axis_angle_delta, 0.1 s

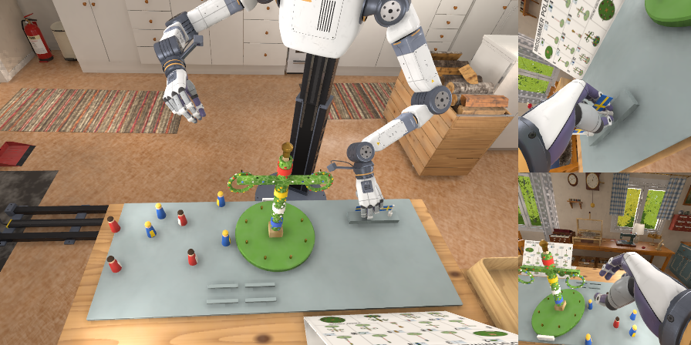R 616 -160 395, 12 66 -74, 91 23 34, 36, tips 15 21 125, 24 72 125, 7 72 126, -10 40 66, -21 39 59. L 442 378 49, -7 32 -94, -92 -39 -6, 7, tips 15 -32 125, 24 -54 126, 7 -54 126, -10 -40 66, -21 -39 60. Base. Camera 1176 273 891, -63 -27 -72, -43 90 4

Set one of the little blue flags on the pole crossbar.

right position: 0.0 0.0 0.0; gripper: 3.6; thumb: 0.0 0.0 0.0; index: 0.0 0.0 0.0; middle: 0.0 0.0 0.0; ring: 0.0 0.0 0.0; little: 0.0 0.1 -0.1
left position: 0.0 0.0 0.0; gripper: 0.0; thumb: 0.1 -1.3 -0.4; index: -0.2 0.4 -0.3; middle: -0.1 0.3 -0.2; ring: 0.0 0.0 -0.2; little: 0.0 0.0 -0.3
base: 0.0 0.0 0.0
